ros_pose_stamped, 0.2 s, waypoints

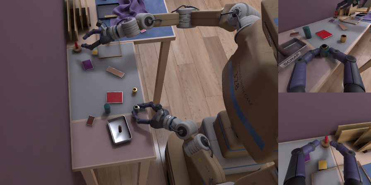R 648 -460 75, 87 -20 -46, -22 -97 -1, 29, tips 0 -23 146, 0 22 147. L 456 -110 17, 69 -64 -34, -68 -73 0, 20, tips 0 18 145, 0 -19 146. Base. Camera 565 471 1103, -10 -52 -85, -99 15 3
right_pose: {position: {x: 0.6480, y: -0.4604, z: 0.0750}, orientation: {x: 0.848, y: -0.097, z: 0.518, w: 0.056}}
right_gripper: {position: 0.0286}
right_thumb: {thumb_x: 0.0000, thumb_y: -0.0230, thumb_z: 0.1462}
right_index: {index_x: 0.0000, index_y: 0.0223, index_z: 0.1469}
left_pose: {position: {x: 0.4562, y: -0.1101, z: 0.0171}, orientation: {x: 0.763, y: -0.299, z: 0.533, w: 0.210}}
left_gripper: {position: 0.0203}
left_thumb: {thumb_x: 0.0000, thumb_y: 0.0184, thumb_z: 0.1454}
left_index: {index_x: 0.0000, index_y: -0.0186, index_z: 0.1460}
base: {forward: 0.0000, left: 0.0000, turn_left: 0.000}

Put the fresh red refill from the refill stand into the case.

right_pose: {position: {x: 0.6505, y: -0.4624, z: 0.0758}, orientation: {x: 0.847, y: -0.102, z: 0.518, w: 0.060}}
right_gripper: {position: 0.0293}
right_thumb: {thumb_x: 0.0000, thumb_y: -0.0237, thumb_z: 0.1463}
right_index: {index_x: 0.0000, index_y: 0.0223, index_z: 0.1468}
left_pose: {position: {x: 0.4561, y: -0.1100, z: 0.0162}, orientation: {x: 0.763, y: -0.300, z: 0.533, w: 0.210}}
left_gripper: {position: 0.0058}
left_thumb: {thumb_x: 0.0000, thumb_y: 0.0091, thumb_z: 0.1415}
left_index: {index_x: 0.0000, index_y: -0.0030, index_z: 0.1402}
base: {forward: 0.0001, left: 0.0000, turn_left: 0.000}
